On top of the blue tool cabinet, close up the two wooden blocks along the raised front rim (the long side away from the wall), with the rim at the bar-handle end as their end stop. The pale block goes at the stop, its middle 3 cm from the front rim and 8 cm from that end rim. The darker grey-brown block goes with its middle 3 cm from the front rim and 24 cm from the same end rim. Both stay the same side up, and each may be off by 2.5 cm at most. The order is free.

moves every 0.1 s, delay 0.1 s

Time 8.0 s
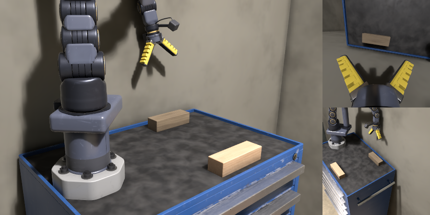C517 R500545514524597497425517435088e495472474

hold
R502501498501498500500
R505503493502495500500e506496492
R512508484502489501500e514497482
R519514473503482501500
R525517466503477500500
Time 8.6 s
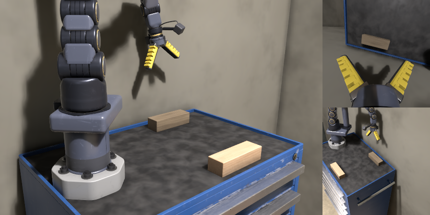C517 R504547509523597503434518427088e498471470

R529518460502474498500
R531519457500473497500
R531520456498474496476e517501464
R531519456497475494500
R530519455496475494500
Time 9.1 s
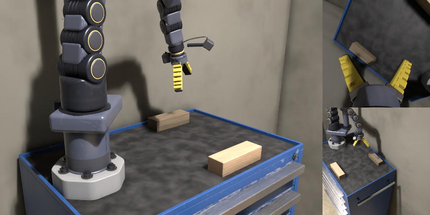C517 R519557487524596515477521405076e511474448

R529520455494475494500
R529520455493475493500
R528520455494475493500
R526522455494476494500
R525523455494476494500
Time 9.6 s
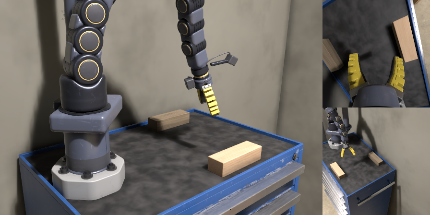C517 R535568463528594518525510404065e518476436

R524522458495476494500
R520521464497479495500
R516519472498483496500
R511515480499488497500
R507511487499492498500
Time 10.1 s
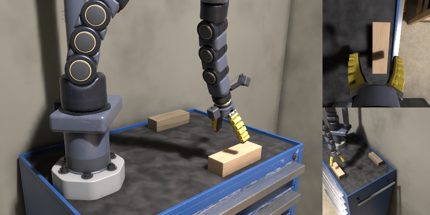C517 R545580444529593522560501420065e527488414

R504505493500496499500
R502502498
R500501500500500500500
hold
hold
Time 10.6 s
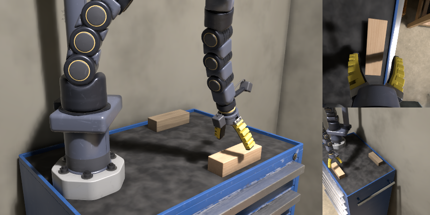C517 R547582441529593524564500423065e529491409

R501502502
R502507503
R503515504
R504521504
R503521504
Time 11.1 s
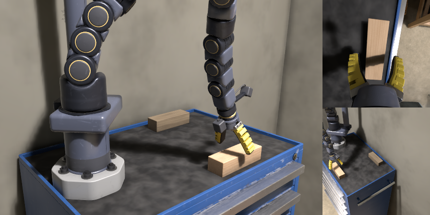C517 R548587443528593524564500423065e530495410

R502518502
R502513501
R502507501500500500460
R501504501500500500460
R500502501500500500460
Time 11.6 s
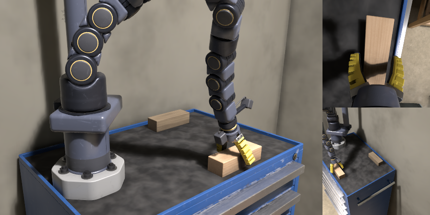C517 R549594444528593524564500423055e533504409

R500501500500500500460
R500501500500500500490
R500501500500500500490
R500501500500500500490
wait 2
R500495500
R502487502
R511476508
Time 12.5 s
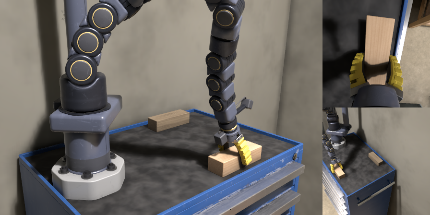C517 R549594444528593524564500423047e533504410

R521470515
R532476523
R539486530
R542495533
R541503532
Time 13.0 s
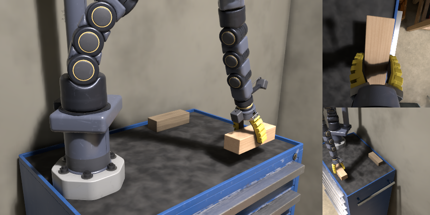C517 R562582453528593524564500423047e536490428

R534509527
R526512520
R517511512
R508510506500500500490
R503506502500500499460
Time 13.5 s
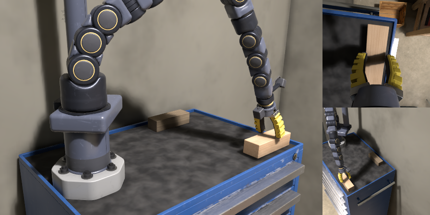C517 R578586466528593524564500423041e543497447

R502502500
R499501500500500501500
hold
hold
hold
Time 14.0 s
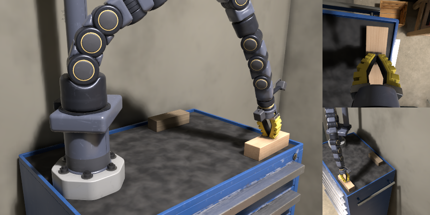C517 R579588467528593524564501423000e543498448

hold
R501500500500500500540
R501500500500500500540
R500500500500500500540
R500500500500500500540
R500500500500500500523
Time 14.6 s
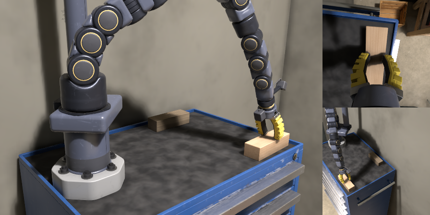C517 R579588467528593524564501423039e543498448

hold
R500501499500499499500
R498506498501498498500
R496511497501498498500
R495515497501498498500
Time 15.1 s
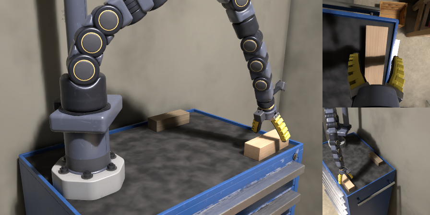C517 R579589467529593525565500424065e544499446

R496515497
R497511498
R499506499500500500460
R500504500500500500460
R500502500500500500460
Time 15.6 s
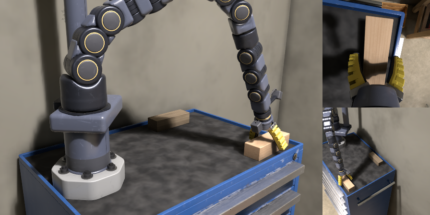C517 R577594466530592526567500425065e545504442

R500501500500500500490
R500501500500500500490
R500501500500500500490
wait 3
R500498500
R501494501
R506490502500501500500
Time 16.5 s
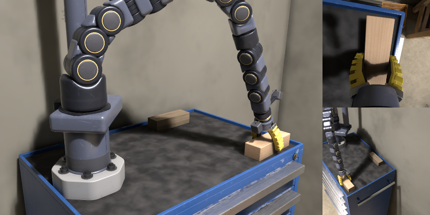C517 R577594466530592526567500425048e545504442

R510490503500503500500
R510493503
R507497502
hold
hold
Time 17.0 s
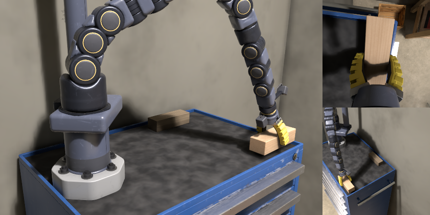C517 R581591467531592525565499424048e545502445

hold
R501503499500501500500
R503506498
R503507498
R503506498
R502504498
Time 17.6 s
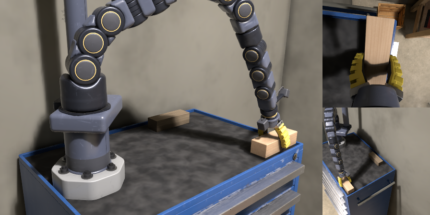C517 R582594466531592525564500423048e546504445

R502502498
hold
hold
hold
R500500500500500500514
